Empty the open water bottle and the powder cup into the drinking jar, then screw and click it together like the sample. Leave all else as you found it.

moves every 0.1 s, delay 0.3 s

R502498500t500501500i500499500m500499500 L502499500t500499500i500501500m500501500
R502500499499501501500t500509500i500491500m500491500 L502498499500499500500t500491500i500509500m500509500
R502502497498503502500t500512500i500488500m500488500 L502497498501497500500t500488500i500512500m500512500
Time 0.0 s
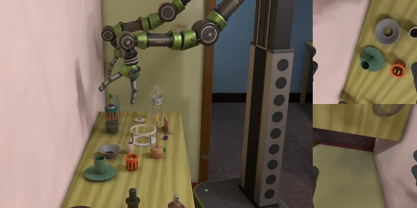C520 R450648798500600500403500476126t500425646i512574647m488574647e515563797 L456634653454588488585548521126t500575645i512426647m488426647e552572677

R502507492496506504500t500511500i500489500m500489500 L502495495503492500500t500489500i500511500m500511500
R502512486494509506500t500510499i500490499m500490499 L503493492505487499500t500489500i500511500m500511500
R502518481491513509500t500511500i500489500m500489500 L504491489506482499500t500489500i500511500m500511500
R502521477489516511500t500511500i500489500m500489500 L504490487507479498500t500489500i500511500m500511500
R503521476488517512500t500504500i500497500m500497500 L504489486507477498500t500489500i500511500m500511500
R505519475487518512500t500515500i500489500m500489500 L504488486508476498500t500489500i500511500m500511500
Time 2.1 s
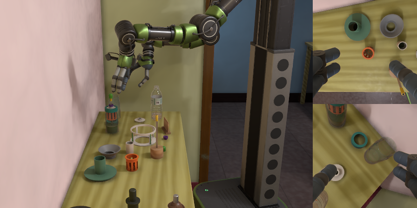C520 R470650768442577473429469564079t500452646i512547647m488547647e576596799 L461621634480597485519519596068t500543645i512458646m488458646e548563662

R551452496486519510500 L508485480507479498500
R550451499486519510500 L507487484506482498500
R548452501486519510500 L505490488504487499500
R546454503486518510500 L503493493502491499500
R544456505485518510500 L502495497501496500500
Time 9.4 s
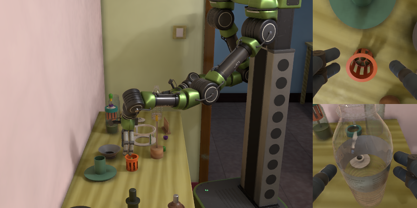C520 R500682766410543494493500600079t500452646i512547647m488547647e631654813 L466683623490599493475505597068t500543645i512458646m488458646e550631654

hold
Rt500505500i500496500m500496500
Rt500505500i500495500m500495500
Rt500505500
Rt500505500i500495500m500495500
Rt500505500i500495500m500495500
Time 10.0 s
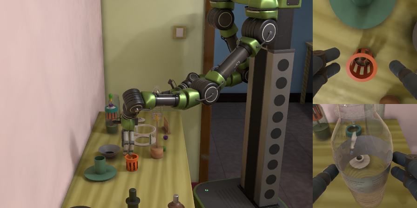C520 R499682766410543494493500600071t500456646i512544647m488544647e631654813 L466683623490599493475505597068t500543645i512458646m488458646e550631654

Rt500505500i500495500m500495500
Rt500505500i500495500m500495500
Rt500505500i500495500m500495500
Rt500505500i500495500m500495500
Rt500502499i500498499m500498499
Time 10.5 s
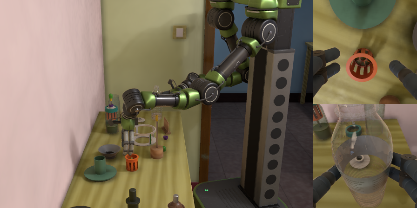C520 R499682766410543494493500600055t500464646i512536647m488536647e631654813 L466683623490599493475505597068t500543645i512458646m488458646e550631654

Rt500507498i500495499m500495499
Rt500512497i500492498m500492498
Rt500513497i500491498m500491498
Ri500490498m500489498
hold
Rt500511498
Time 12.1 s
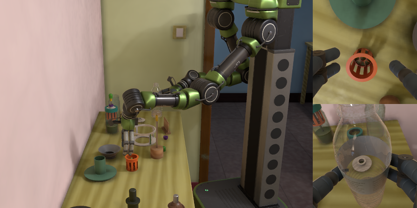C520 R499678765411545492494505600047t500469645i512533646m488533646e630655812 L466683623490599493475505597068t500543645i512458646m488458646e550631654

R469494486479502487500
R463497485479503487500
R457501483479503487500
R451505481479503487500
R447510480479502487500
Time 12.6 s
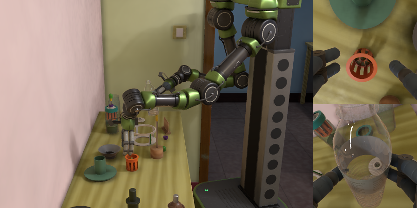C520 R488673760420557479501535594047t500469645i512533646m488533646e615662804 L466683623490599493475505597068t500543645i512458646m488458646e550631654

R444514480479502487500
R445516481480502488500
R449516483481502490500
R460513488485501492500
R472509492489501495500
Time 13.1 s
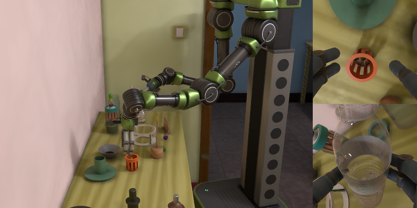C520 R468677752431563464513559579047t500469645i512533646m488533646e591666800 L465683623490599493475505597068t500543645i512458646m488458646e550631654

R485504496
hold
hold
hold
hold
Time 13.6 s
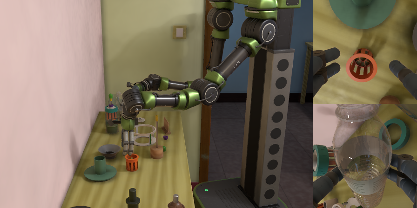C520 R454682747436562455520571568047t500469645i512533646m488533646e579666798 L465683623490599493475505597068t500543645i512458646m488458646e550631654

hold
hold
R500499500
hold
hold
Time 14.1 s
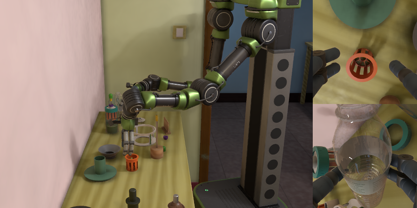C520 R454682747436562455520571568047t500469645i512533646m488533646e579666798 L466683623490599493475505597068t500543645i512458646m488458646e550631654

hold
R501495501496499497500
R500491502492499495500
R500488503489499493500
R500488503488499493500
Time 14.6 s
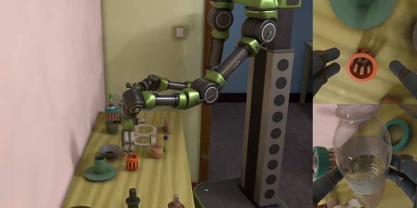C520 R454682747436562455520571568047t500469645i512533646m488533646e579666798 L466683623490599493475505597068t500543645i512458646m488458646e550631654

R500488502488499493500
R500489502488499494500
R500489502488499494500
R499489503488500493500
R499489504488500493500
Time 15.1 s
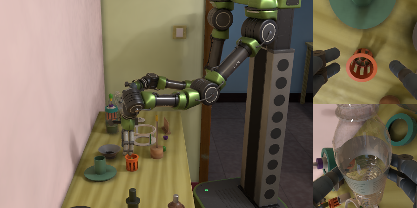C520 R454678747442560445526578557047t500469645i512533646m488533646e576666798 L465683623490599493475505597068t500543645i512458646m488458646e550631654

R499489504488500493500
R499489504488500493500
R499489505487500493500
R499490504488500493500
R499491504489499494500
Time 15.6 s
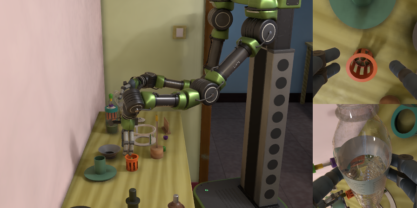C520 R453674748447555436532583545047t500469645i512533646m488533646e575666798 L466683623490599493475505597068t500543645i512458646m488458646e550631654

R500492503491499495500
R500493502492500496500
R500494502493500497500
R500495501494500497500
hold
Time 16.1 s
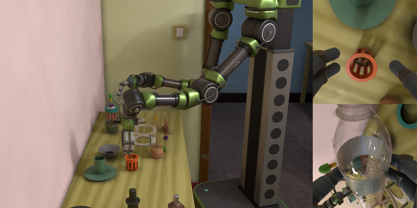C520 R453670749453549427540586531047t500469645i512533646m488533646e573665799 L465683623490599493475505597068t500543645i512458646m488458646e550631654

R501497501497500498500
R501498501497500499500
R501498502497500499500
R501498501497500499500
R500497501498500499500
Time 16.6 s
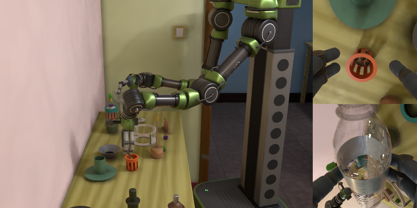C520 R453669749454545424543586526047t500469645i512533646m488533646e572665799 L466683623490599493475505597068t500543645i512458646m488458646e550631654

R500497501498500499500
R500497501498500498500
hold
R501497501498500499500
R501497502497500499500
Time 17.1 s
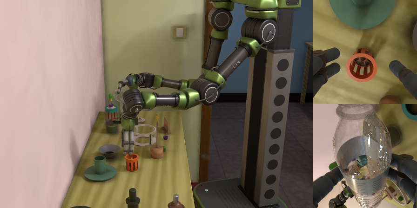C520 R452668750455544422544587523047t500469645i512533646m488533646e572665799 L466683623490599493475505597068t500543645i512458646m488458646e550631654

hold
R501498502497500499500
R500498501498500499500
hold
hold
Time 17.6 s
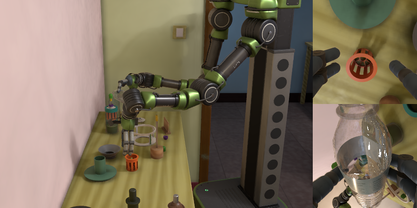C520 R452667750456542421546586520047t500469644i512533646m488533646e572665799 L466683623490599493475505597068t500543645i512458646m488458646e550631654

hold
hold
R501498501499500499500
R501498501498500499500
R501497501
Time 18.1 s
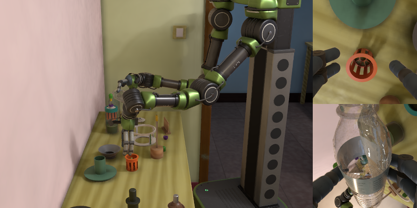C520 R452667750456541420547586518047t500469644i512533646m488533646e571665799 L465683623490599493475505597068t500543645i512458646m488458646e550631654

R501497501498500499500
R501497501498500499500
R500498502497500499500
R500498502497500499500
R500498502497500499500
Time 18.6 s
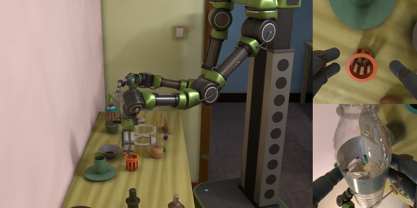C520 R452666750457540419548586517047t500469644i512533646m488533646e571665799 L466683623490599493475505597068t500543645i512458646m488458646e550631654

R501497501498500499500
R501497501498501499500
R501497501498501498500
R501498501498500498500
R500498501498500499500
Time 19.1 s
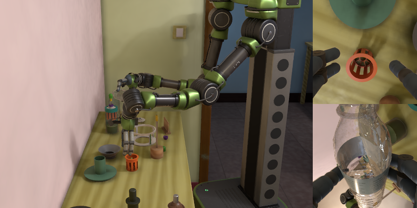C520 R452666751457538418550586513047t500469644i512533646m488533646e571665799 L465683623490599493475505597068t500543645i512458646m488458646e550631654

R500498501498500499500
R500498501497500499500
R501497502
R501497502497500499500
hold
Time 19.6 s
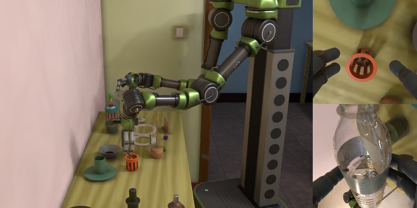C520 R452665751458536417551585511047t500469644i512533646m488533646e571665799 L466683623490599493475505597068t500543645i512458646m488458646e550631654

R501498501498500499500
R500498501498500499500
R500497501497500498500
R500497501497500498500
R500496502496500498500
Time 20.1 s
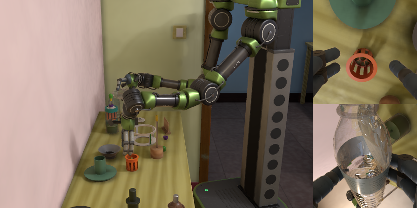C520 R452664751458534416553585508047t500469645i512533646m488533646e571665799 L466683623490599493475505597068t500543645i512458646m488458646e550631654

R500496502496500498500
R500495503494500497500
R499494503493500496500
R499492505491500495500
R498491506488500494500
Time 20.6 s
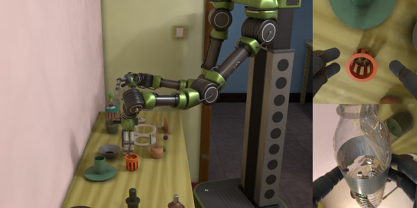C520 R451663752459531414555583504047t500469645i512533646m488533646e570665799 L466683623490599493475505597068t500543645i512458646m488458646e550631654

R497489508484500492500
R496487510481500490500
R495486511480500489500
R495487512480500489500
R496491509485500492500
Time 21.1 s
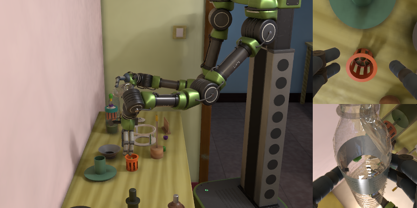C520 R451660753461522411561579493047t500469645i512533646m488533646e570665800 L466683623490599493475505597068t500543645i512458646m488458646e550631654

hold
hold
hold
hold
R500499501499500499500
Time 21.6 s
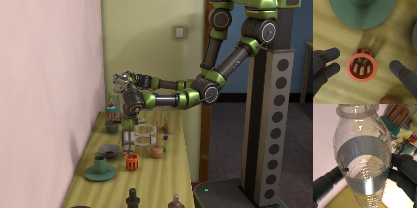C520 R449656757463505407570567476047t500469645i512533646m488533646e568665800 L465683623490599493475505597068t500543645i512458646m488458646e550631654

R500498502498500498500
R500498502497500498500
hold
R502501499502500502500
R504504496508500505500
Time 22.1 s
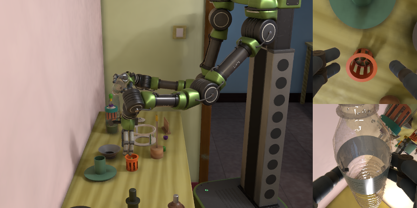C520 R448656757463504407571565475047t500469645i512533646m488533646e568665800 L466683623490599493475505597068t500543645i512458646m488458646e550631654

R506507492515500508500
R507510490519500510500
R507512489521500512500
R507513489522500513500
R506514490523500513500
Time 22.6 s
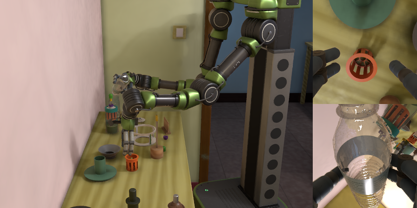C520 R449657756463510408568571480047t500469645i512533646m488533646e569665800 L465683623490599493475505597068t500543645i512458646m488458646e550631654

R506514491523500513500
R505514492523500512500
R505515493522500512500
R506514494522499512500
R508514496522499513500
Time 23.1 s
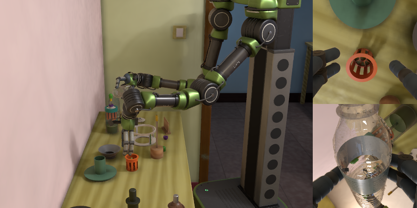C520 R451663752459530413556583502047t500469645i512533646m488533646e570665799 L466683623490599493475505597068t500543645i512458646m488458646e550631654

R511511498523499513500
R516509499523499513500
R520506501522499513500
R524505503522499513500
R527503505522499513500
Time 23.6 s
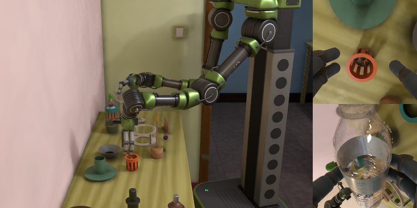C520 R453669750453547426541586529047t500469645i512533646m488533646e573666799 L465683623490599493475505597068t500543645i512458646m488458646e550631654

R530502506522498513500
R532501508522498514500
R533500509521498514500
R534499510521499514500
R535499511521499513500
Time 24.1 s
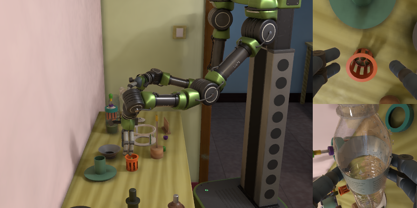C520 R464672751443560444524578559047t500469645i512533646m488533646e586667799 L466683623490599493475505597068t500543645i512458646m488458646e550631654

R535499512522499513500
R535499512522499513500
R535499513522499514500
R534500513522498514500
R533501513522498514500
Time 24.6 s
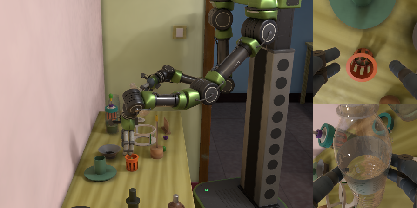C520 R477672756432563461509559580047t500469645i512533646m488533646e602665801 L466683623490599493475505597068t500543645i512458646m488458646e550631654

R531502513522499513500
R529504512522499513500
R527505512522499513500
R525507512522498513500
R523510511521498513500
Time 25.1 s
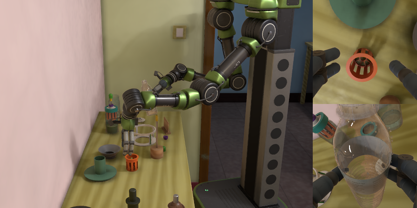C520 R489672760422558477499536593047t500469645i512533646m488533646e616662804 L466683623490599493475505597068t500543645i512458646m488458646e550631654

R518516509517498510500
R513521506512499507500
R507521503
R504517502503500502500
R502511501
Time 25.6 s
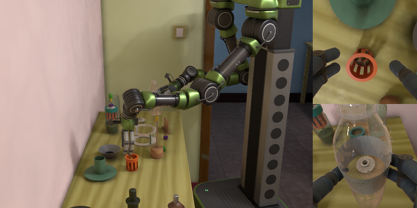C520 R499676765413548492493504600047t500469645i512533646m488533646e630655812 L466683623490599493475505597068t500543645i512458646m488458646e550631654

hold
hold
hold
hold
Rt500506499i500495499m500495499
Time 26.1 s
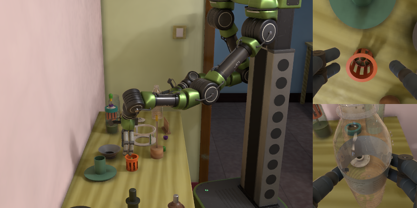C520 R500682766411546494493500600047t500469645i512533646m488533646e631655813 L466683623490599493475505597068t500543645i512458646m488458646e550631654

Rt500499500i500499500m500499500
Rt500498500i500502500m500502500
Rt500498500i500503500m500503500
Rt500497500i500504500m500504500
Rt500492500i500508500m500508500
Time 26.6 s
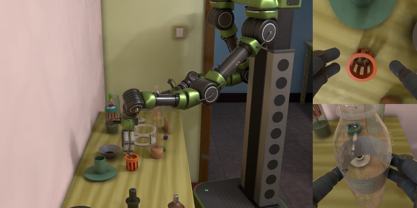C520 R500682766411546494493500600048t500468645i512533646m488533646e631655813 L466683623490599493475505597068t500543645i512458646m488458646e550631654

Rt500487500i500511500m500510500
Ri500509500
hold
Rt500498500
hold
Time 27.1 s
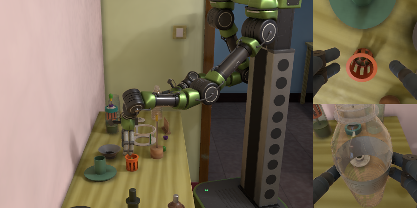C520 R500682766411546494493500600069t500457645i512543646m488543646e630655813 L466683623490599493475505597068t500543645i512458646m488458646e550631654

hold
hold
Rt500500501
hold
hold
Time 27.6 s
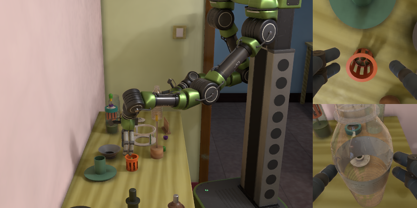C520 R500682766411546494493500600076t500453645i512546646m488546646e630655813 L466683623490599493475505597068t500543645i512458646m488458646e550631654

hold
R506496501
R514492502
R527486502
R539482501t500504500i500495501m500495501
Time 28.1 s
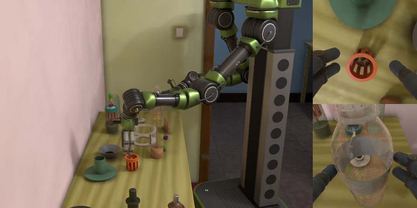C520 R500682766411546494493500600076t500453646i512546646m488546646e631655813 L466683623490599493475505597068t500543645i512458646m488458646e550631654

R547483488499495498500t500512500i500487501m500488501
R548488472499490495500m500488500
R538491454500485493500t500501500i500499500m500499500
R523490442503482492500t500506499i500495499m500495499
R505487435505480492500t500502500i500498500m500498500
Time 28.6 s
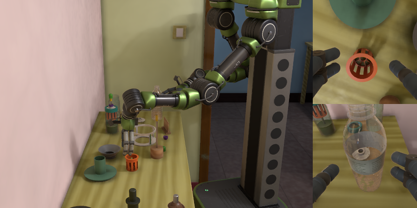C520 R512677764412547492491500600062t500460646i512539647m488539647e638647825 L466683623490599493475505597068t500543645i512458646m488458646e550631654

R491485432507480493500t500508499i500494499m500494499
R479484433508481494500t500502500i500498500m500498500
R472485434509483494500t500505499i500496499m500496499
R466487436509484494500t500499500i500500501m500500501
R463489437509485494500m500501500
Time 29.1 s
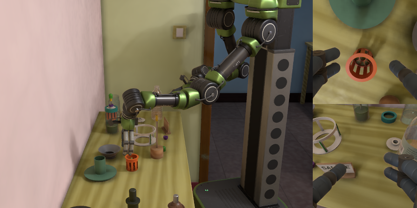C520 R518673743421556475469498595051t500466645i512533647m488533647e622654830 L465683623490599493475505597068t500543645i512458646m488458646e550631654

R460492439508485494500i500501500
R458496440508486494500
R458501440507487493500
R458506440506488492500
R459511441505489492500
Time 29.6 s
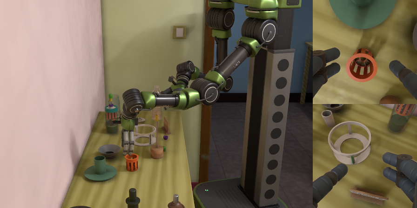C520 R505669716432565466448490585048t500467645i512532647m488532647e592666804 L465683623490599493475505597068t500543645i512458646m488458646e550631654

R460516442504490491500
R462523444502491491500
R465528445501491490500
R468532449500492491500
R472532454499493491500
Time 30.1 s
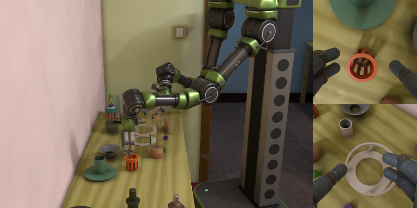C520 R487673689447576462433490573049t500467645i512532646m488533646e562660776 L466683623490599493475505597068t500543645i512458646m488458646e550631654

R479527465498495493500
R486519476498497495500
R493511487
hold
hold
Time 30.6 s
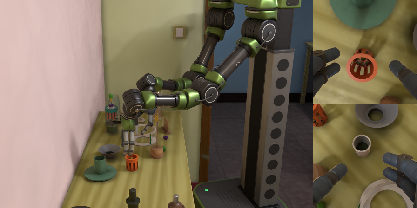C520 R475684671460581458426498567049t500467645i512532646m488533646e548651764 L465683623490599493475505597068t500543645i512458646m488458646e550631654

hold
R501500501500500500500
hold
R500501501
R498504499
